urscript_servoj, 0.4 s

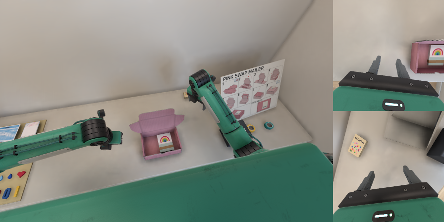R joints 22 20 -18 101 15 -113 73, 570 -287 915, 10 -17 -98, -82 -57 2, 85. L joints 55 47 -87 129 43 -85 73, 425 167 931, 24 0 -97, -17 -99 -4, 45. Torso joints 767. Base. Head -12 55. Camera 125 -15 1547, 56 -12 -82, -21 -98 0
servoj([0.3767, 0.3412, -0.3186, 1.7704, 0.2544, -1.9684, 1.2772]) # right
rq_move(58) # right
servoj([0.9592, 0.8282, -1.5199, 2.2572, 0.7537, -1.4858, 1.2782]) # left
rq_move(150) # left
set_torso([0.767])
set_base([0.000, 0.000, 0.0000])
set_head([-0.2090, 0.9589])

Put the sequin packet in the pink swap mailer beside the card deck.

servoj([0.6332, 0.1673, -0.2498, 1.3243, 0.0732, -1.9283, 1.5985]) # right
servoj([0.9592, 0.8288, -1.5196, 2.2584, 0.7537, -1.4859, 1.2788]) # left
set_base([0.000, 0.000, 0.0001])
